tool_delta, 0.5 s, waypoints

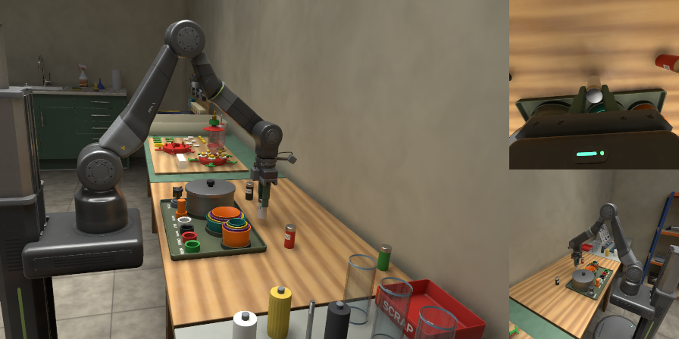R 55 451 1185, 0 100 0, 30 0 -95, 29. Base. Camera 533, 2 28 96, 100 -6 0

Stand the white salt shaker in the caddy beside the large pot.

R414491427500500500471 B500500500
